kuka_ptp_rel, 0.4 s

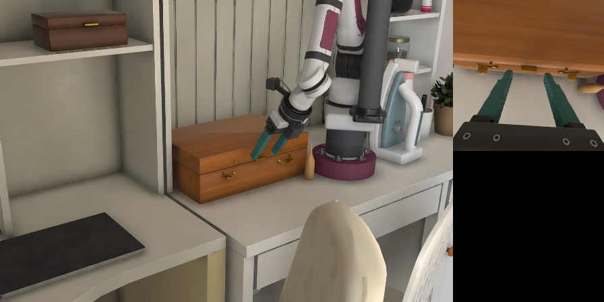R joints -72 27 128 -57 60 -45, 195 193 106, 40 -41 -82, -72 -70 0, 52. Camera 111 1428 564, 13 -93 -35, -99 -15 2

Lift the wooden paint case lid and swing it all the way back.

PTP_REL {A1 1.71, A2 2.04, A3 1.19, A4 -1.97, A5 -3.43, A6 3.24}
GRIP(41.4)
